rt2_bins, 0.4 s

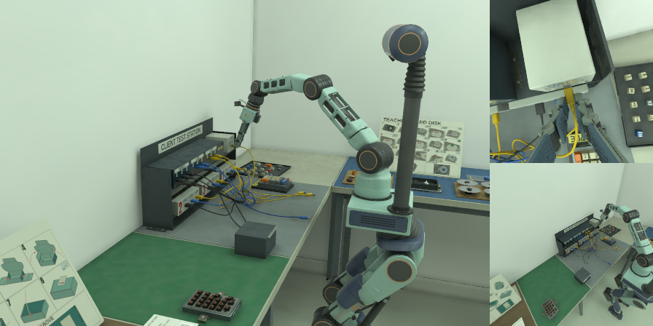R 675 -292 1001, 36 2 -93, 3 -100 -1, 13. Base. Camera -86 1823 1536, 31 -91 -27, -94 -33 2

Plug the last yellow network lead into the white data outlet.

0 132 128 129 128 128 128 255 128 128 128
